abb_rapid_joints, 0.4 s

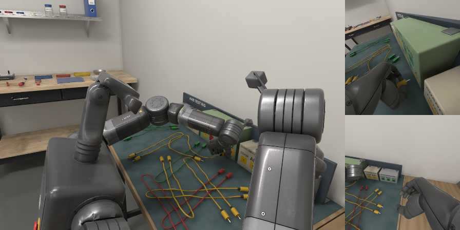R joints 1 108 64 103 -66 84 -125, 438 -314 271, 8 47 -88, 99 -17 0, 25, tips 15 27 124, 21 66 125, 4 67 125, -12 68 122, -28 69 109. L joints 125 2 -107 65 80 -108 154, 652 71 28, 36 2 -93, 4 -100 0, 2, tips 17 -35 105, 19 -59 108, 6 -45 63, -10 -43 56, -22 -41 51. Torso joints 118. Base. Camera 57 -568 531, 44 83 -35, 89 -46 2
T_ROB_R: MoveAbsJ [1.2,107.9,63.7,103.4,-66.0,84.4,-125.2], vmax, fine, tool0;
T_ROB_R: g_MoveTo 24.9;
T_ROB_R: Set_thumb [14.8,26.9,124.4];
T_ROB_R: Set_index [21.0,66.4,125.2];
T_ROB_R: Set_middle [4.1,67.1,125.4];
T_ROB_R: Set_ring [-12.4,67.6,121.7];
T_ROB_R: Set_little [-27.7,69.4,109.4];
T_ROB_L: MoveAbsJ [125.0,1.8,-107.0,64.9,79.7,-108.2,154.3], vmax, fine, tool0;
T_ROB_L: g_MoveTo 1.6;
T_ROB_L: Set_thumb [17.1,-35.0,104.8];
T_ROB_L: Set_index [18.5,-58.5,107.6];
T_ROB_L: Set_middle [6.4,-44.7,62.7];
T_ROB_L: Set_ring [-10.0,-43.3,55.8];
T_ROB_L: Set_little [-21.6,-41.3,51.0];
Set_torso [118.4];
Set_base [0.0,0.0,0.0];

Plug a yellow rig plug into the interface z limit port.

T_ROB_R: MoveAbsJ [1.2,107.8,63.7,103.4,-66.0,84.4,-125.2], vmax, fine, tool0;
T_ROB_R: g_MoveTo 25.0;
T_ROB_R: Set_thumb [14.6,26.9,124.6];
T_ROB_R: Set_index [20.9,66.6,125.2];
T_ROB_R: Set_middle [4.1,66.5,125.9];
T_ROB_R: Set_ring [-12.5,67.8,121.8];
T_ROB_R: Set_little [-27.7,69.3,109.4];
T_ROB_L: MoveAbsJ [125.0,1.9,-107.0,65.1,79.5,-107.9,154.2], vmax, fine, tool0;
T_ROB_L: g_MoveTo 0.0;
T_ROB_L: Set_thumb [21.1,-47.0,98.8];
T_ROB_L: Set_index [21.3,-44.6,98.7];
T_ROB_L: Set_ring [-10.3,-42.8,55.9];
T_ROB_L: Set_little [-21.6,-42.3,51.0];
